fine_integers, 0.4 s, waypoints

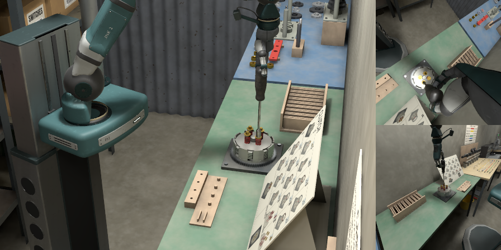R 464 306 296, 29 -52 -80, -34 73 -60, 35, tips 8 22 123, 25 69 125, 10 75 125. Base. Camera 1183 -1097 1041, -50 71 -50, 83 56 -2
46434,30592,29638,-6363,27551,-8978,3462,832,2229,12297,2494,6876,12484,1011,7505,12536,0,0,0

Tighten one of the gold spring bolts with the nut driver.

46417,30400,28991,1391,27334,-4866,5278,1479,1267,12397,2382,8017,12493,752,7985,12542,-4,5,10
